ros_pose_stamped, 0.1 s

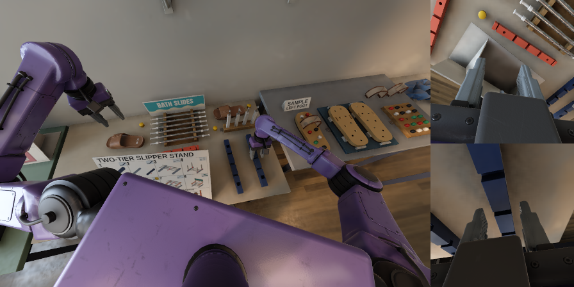R 451 -107 44, -27 -14 -95, 46 -89 0, 46. L 300 460 332, 0 0 -100, 77 -64 0, 46. Base. Head 17 63. Camera 110 19 749, 43 13 -89, 30 -96 0
right_pose: {position: {x: 0.4510, y: -0.1065, z: 0.0437}, orientation: {x: 0.961, y: 0.232, z: -0.146, w: 0.035}}
right_gripper: {position: 0.0465}
left_pose: {position: {x: 0.2996, y: 0.4604, z: 0.3319}, orientation: {x: 0.905, y: 0.425, z: -0.002, w: 0.002}}
left_gripper: {position: 0.0459}
base: {forward: 0.0000, left: 0.0000, turn_left: 0.000}
head: {pan: 0.300, tilt: 1.100}

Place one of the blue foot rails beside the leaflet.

right_pose: {position: {x: 0.4443, y: -0.1085, z: 0.0216}, orientation: {x: 0.960, y: 0.235, z: -0.146, w: 0.035}}
head: {pan: 0.297, tilt: 1.099}
